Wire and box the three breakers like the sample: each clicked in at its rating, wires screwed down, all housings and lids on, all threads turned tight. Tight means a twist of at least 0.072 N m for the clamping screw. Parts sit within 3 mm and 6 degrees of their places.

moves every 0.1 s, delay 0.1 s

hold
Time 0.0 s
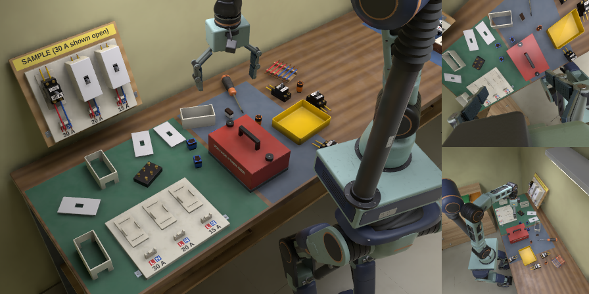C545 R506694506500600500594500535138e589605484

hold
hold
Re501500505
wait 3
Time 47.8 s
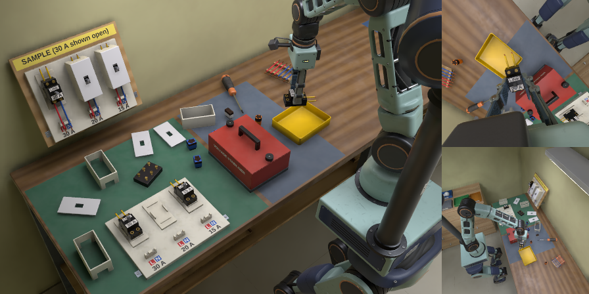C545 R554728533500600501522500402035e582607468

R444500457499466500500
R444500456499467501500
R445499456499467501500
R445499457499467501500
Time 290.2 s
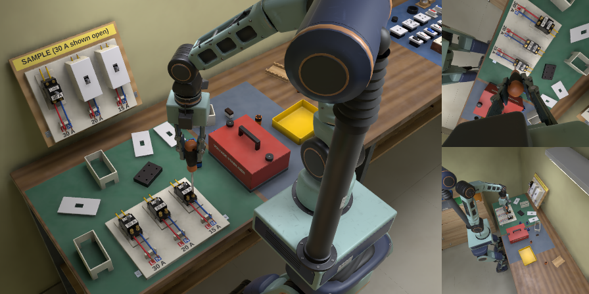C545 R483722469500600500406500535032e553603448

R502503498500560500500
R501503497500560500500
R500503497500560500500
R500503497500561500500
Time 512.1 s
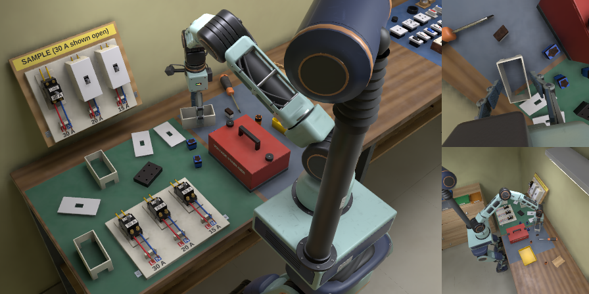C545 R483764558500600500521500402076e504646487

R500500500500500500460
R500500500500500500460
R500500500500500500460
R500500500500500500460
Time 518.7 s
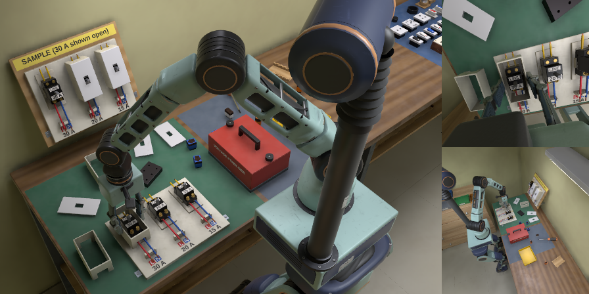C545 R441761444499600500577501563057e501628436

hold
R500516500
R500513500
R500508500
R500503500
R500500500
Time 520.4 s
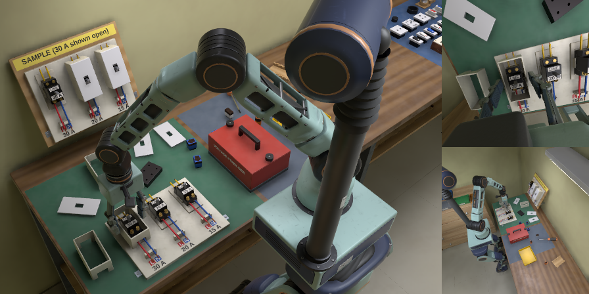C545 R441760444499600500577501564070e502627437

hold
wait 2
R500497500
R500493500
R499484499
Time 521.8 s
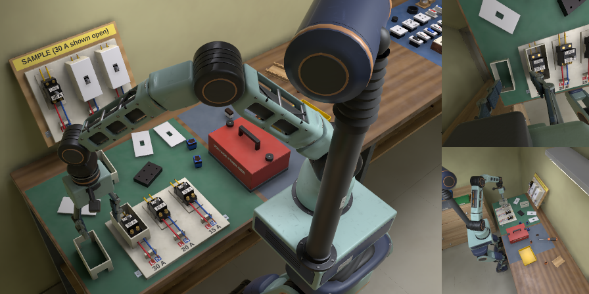C545 R425747429500600500581499559076e500631428

R489515490
R496508496
R499503498
hold
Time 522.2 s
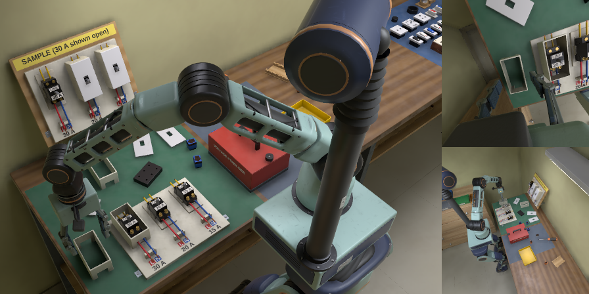C545 R419754423501600500582499557076e494638425

hold
hold
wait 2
R500505500500501500500
R500510500
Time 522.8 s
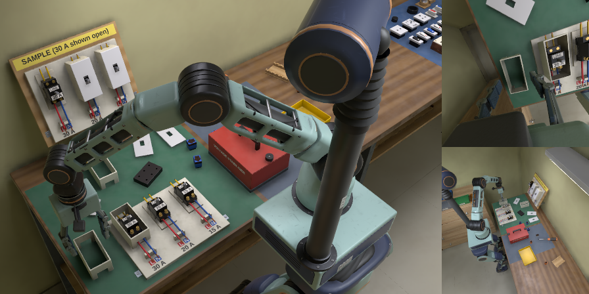C545 R419754423500600500582500557076e494638425

R500516500
R500520500
R500518500
R500513500
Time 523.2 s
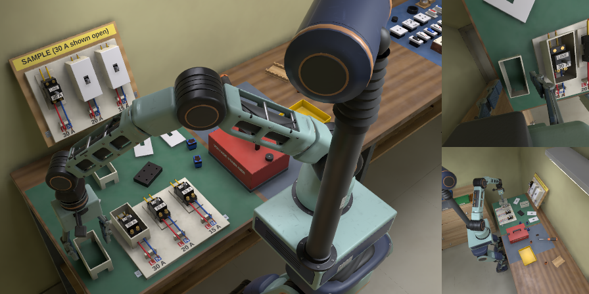C545 R419760423501600500582499557076e492641425

R500508500
R500506500
hold
hold
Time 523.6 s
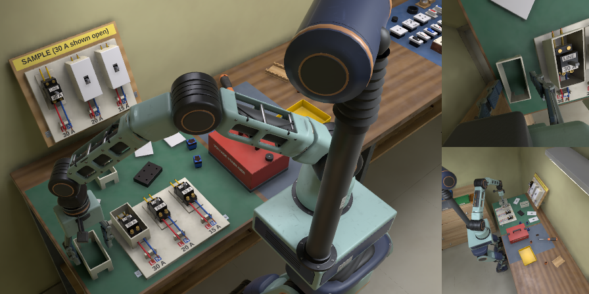C545 R419764423501600500582499557076e490643425

R500499500500500501460
R500500500500500501460
R500500500500500500460
R500500500500500499460
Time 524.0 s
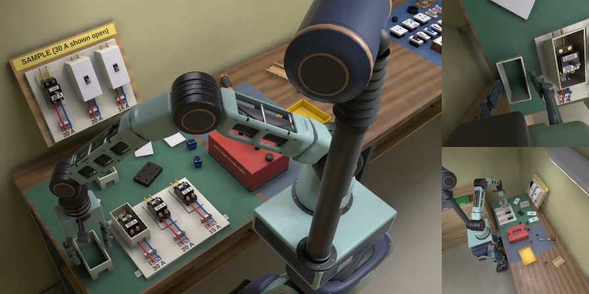C545 R419764423500600500582500557063e491643425

R500500500500500500460
R500500500500500500490
R500500500500500500490
R500500500500500500490
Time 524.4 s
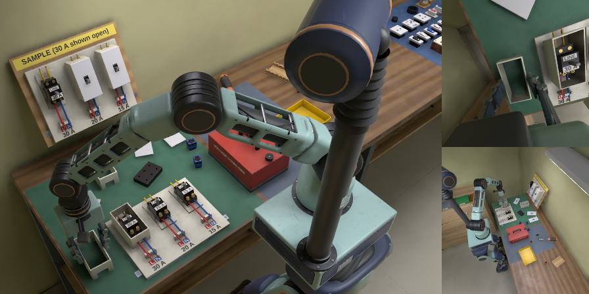C545 R419764423500600500582500557057e491643425

hold
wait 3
R500497500
R500493500
R500484500
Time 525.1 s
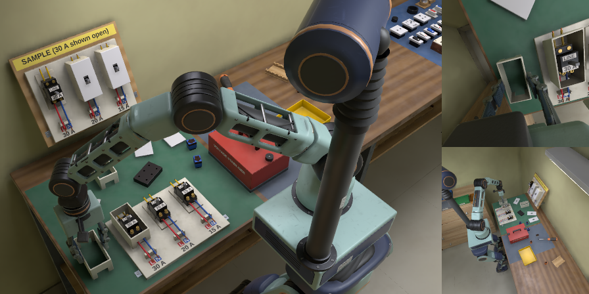C545 R419763423500600500582500557056e491642425

R501476501
R504466504
R509460508
R519459517500499499500
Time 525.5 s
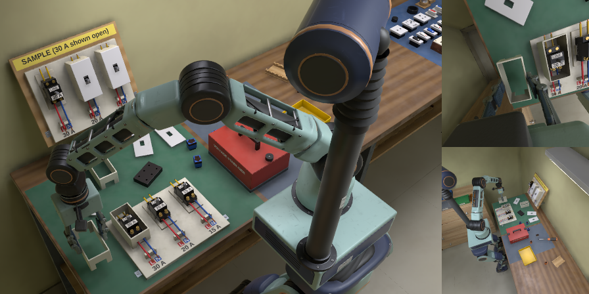C545 R420752424499600500582501557056e495637426

R528462526500498499500
R538471534500498499500
R545481539500498499500
R549491543500497499500
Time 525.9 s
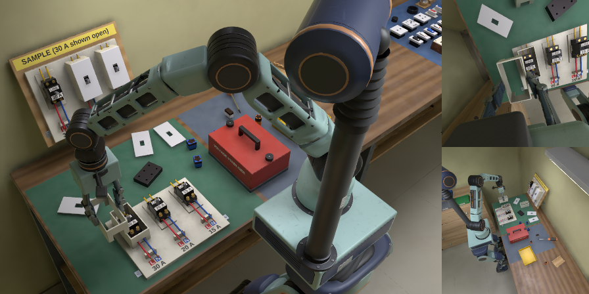C545 R437737438499600500581501559056e511620433

R549498543500497499500
R544506539500498499500
R536513531500498499500
R524522521
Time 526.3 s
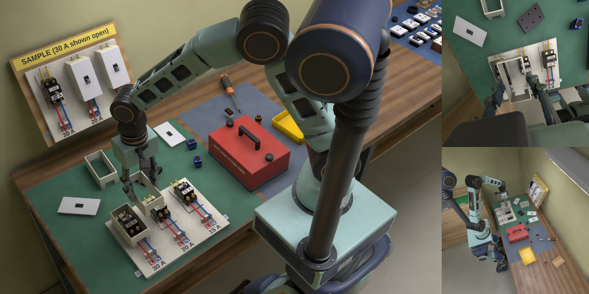C545 R455739455499600499578501562056e522613441

R513528512
R506530505
R502527502
R501520500
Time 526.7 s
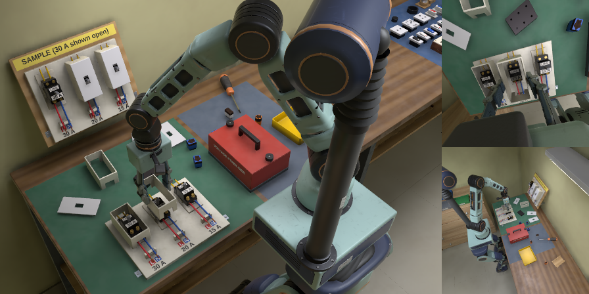C545 R459751458500600500578500562056e516616443

R500513500
R499506500
hold
hold
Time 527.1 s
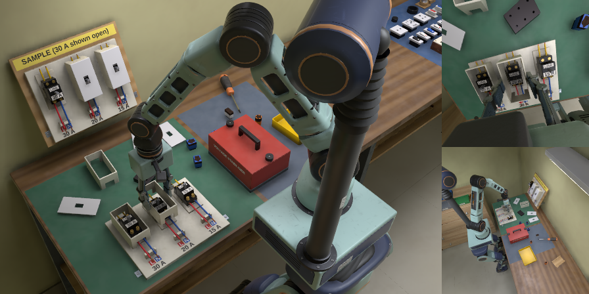C545 R459754458500600500578500562056e514618443

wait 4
R501503500500499501500
R501507500500498501500e496503497
R500511500e492505497
R500514499e491507500
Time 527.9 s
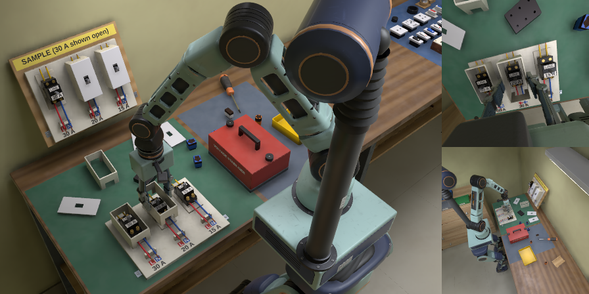C545 R459756458499600500577501564056e513618443

R500513500
R500510500
R500509499
R500510499
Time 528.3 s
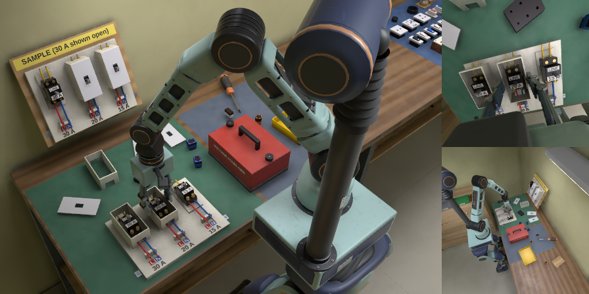C545 R459761458499600499577501563056e510621443

R500511500
R500514500
R500516500
R500518500
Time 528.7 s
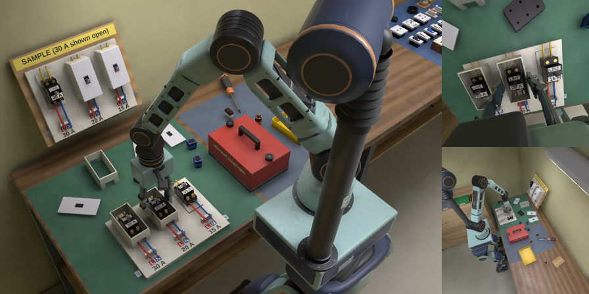C545 R459762458499600500578500563056e509621443

hold
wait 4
R500516500
R500513500
R500508500
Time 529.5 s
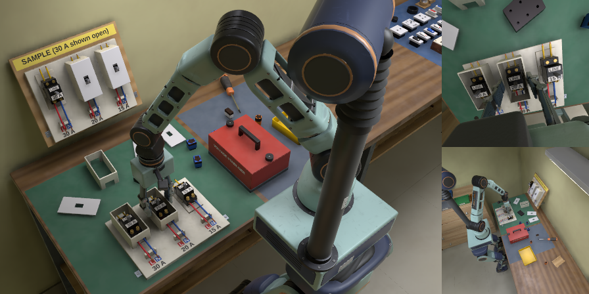C545 R459762458499600500578501563056e509621443

R500503500
R500500500
R500498500
R500497500
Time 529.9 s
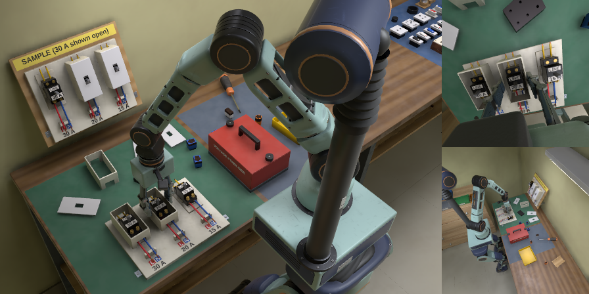C545 R459762458499600500578501563056e510621443

hold
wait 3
R500497500500499500513
hold
hold
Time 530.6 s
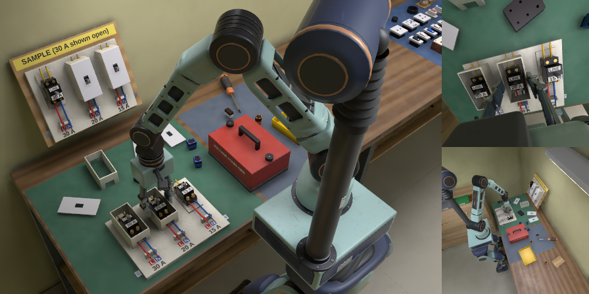C545 R459761458499600500577501563059e510621443

hold
hold
hold
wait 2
R500498500
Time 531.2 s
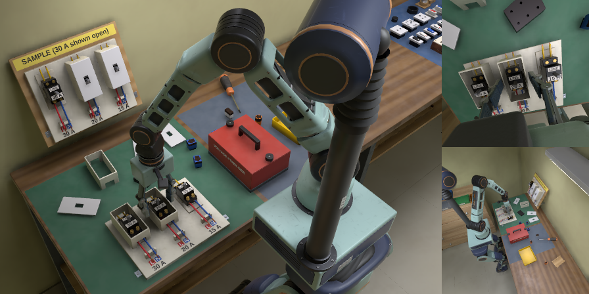C545 R459761458499600500577501564070e510621443

R500493500
R500485500
R498478502500500500503
R490472509501501501500
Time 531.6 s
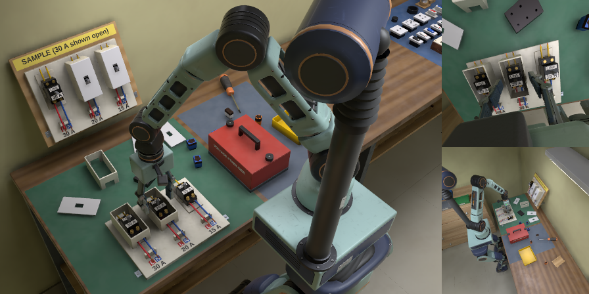C545 R459755458499600500577501564070e514618442

R480471517503502502505
R468476527504503502500
R459483535505503503500
R453492541506503504500
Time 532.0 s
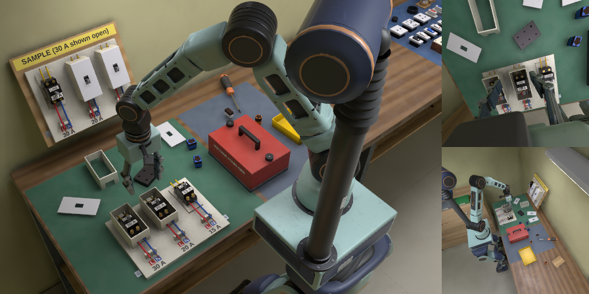C545 R448745467496600504579500561075e515617443

R449497543506503504500
R450507542505503504500
R451515542504503503500
R458520537
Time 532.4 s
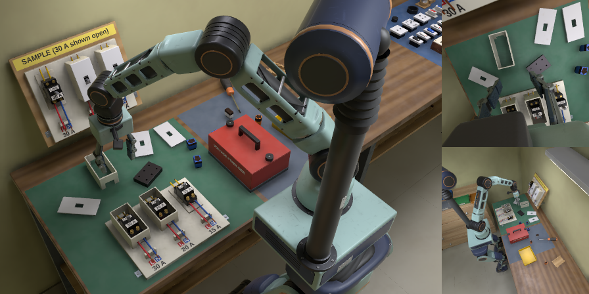C545 R424746487492599513582499557075e499631449

R465521529501500502500
R477517519
R487511511
R494505504501500501500
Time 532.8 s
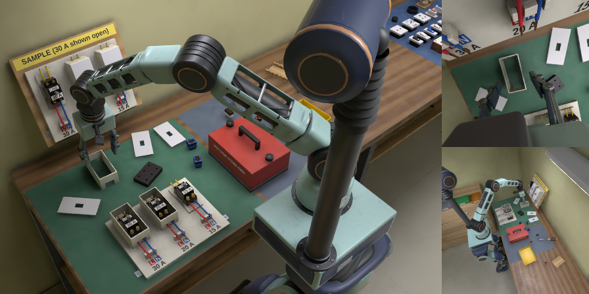C545 R414753497491599513582500557075e491643455

R498502501
hold
hold
hold
hold
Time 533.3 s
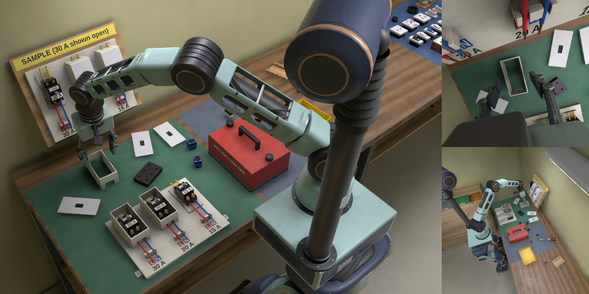C545 R413753497491599514582500557075e490644455

hold
R499505499
R498510499
R498517499
R499520499
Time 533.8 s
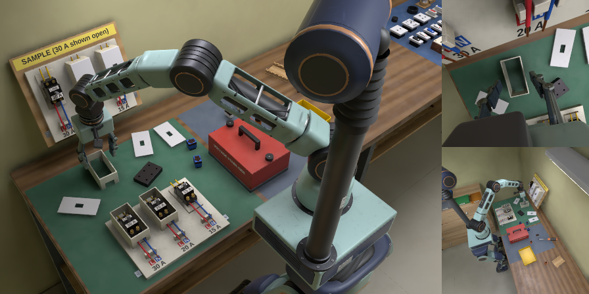C545 R413756497491599514582500557075e490645455

R499518500
R500514500
R500509500
R500505500
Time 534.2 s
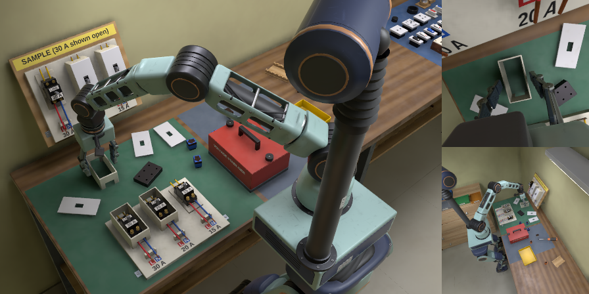C545 R412764497491599514582499557075e487649456

hold
hold
R500500500500500500460
R500500500500500500460
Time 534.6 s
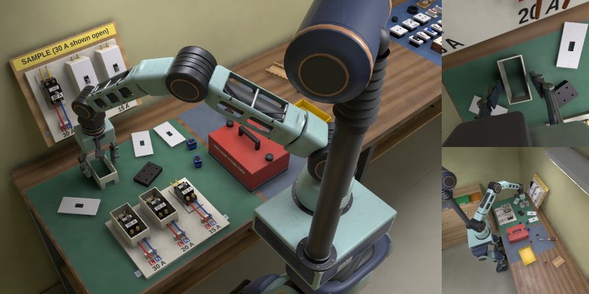C545 R412764497491599514582500557074e487650456

R500500500500500500460
R500500500500500500460
R500500500500500500490
R500500500500500500490
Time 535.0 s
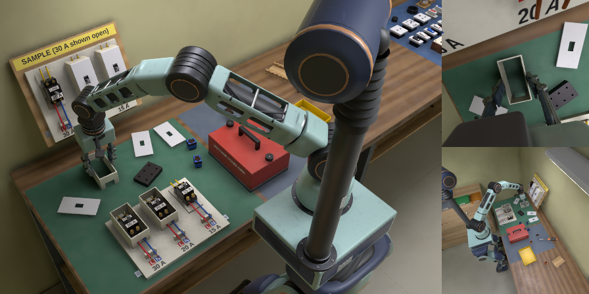C545 R412764497491599514582500557057e487650456

R500500500500500500490
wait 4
R500497500
R500492500
R500482500
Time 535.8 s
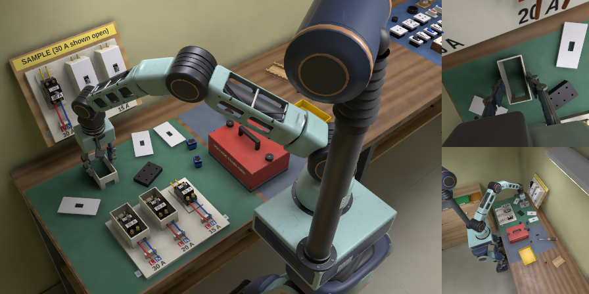C545 R412764497491599514582500557056e487650456

R500473499
R503463496
R506456492
R511457487
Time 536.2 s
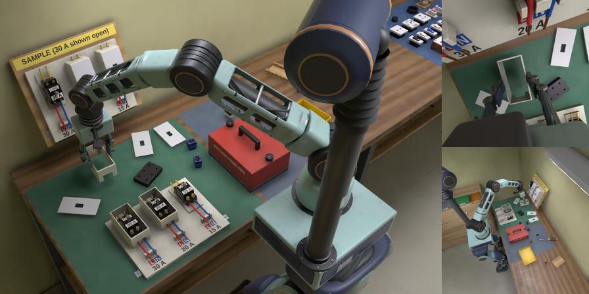C545 R413751496491599514582500557056e493640454

R512463484
R511475486
R508485490
R503492496
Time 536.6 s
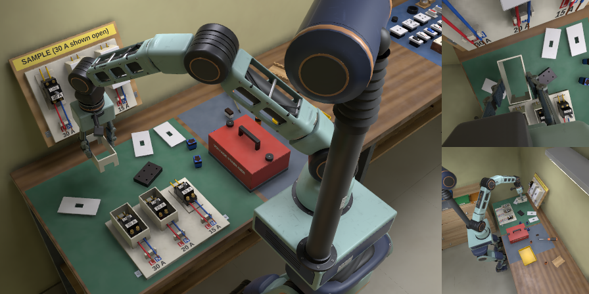C545 R418737490491599514582499557056e499631450

hold
R500501500
hold
hold
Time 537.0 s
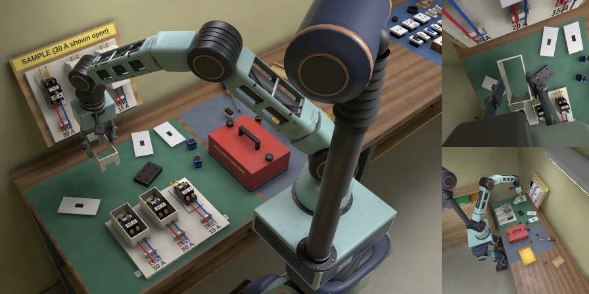C545 R418736489491599514582500557056e499631449

B497504500
B491510500
B484517500
B478524501
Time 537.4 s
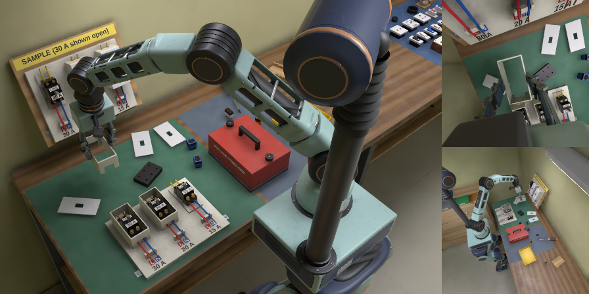C545 R418736484491599514582500557056e499631444

B474529501
B471532500
B471533500
B471534501
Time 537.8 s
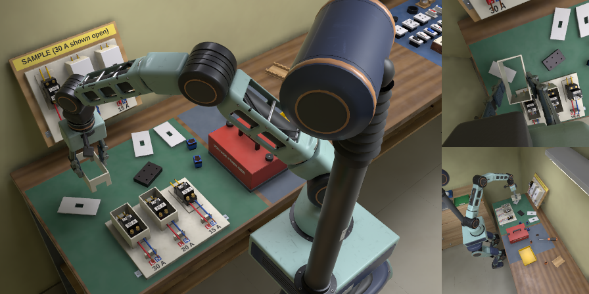C545 R414736466491599514582500557056e495631426

B472531501
B475527500
B480522500
B486516500
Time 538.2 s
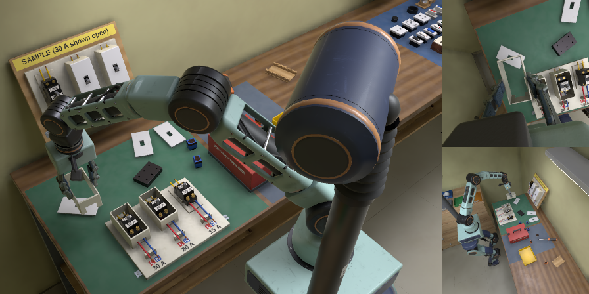C545 R411736449491599514582499557056e492631410

B492509500
hold
hold
hold
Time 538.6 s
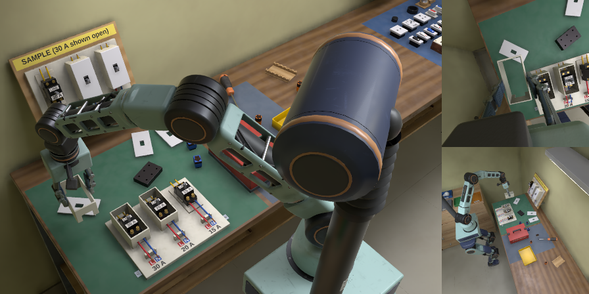C545 R411736447491599514582499557056e492631407

hold
hold
R507500503
R516500506
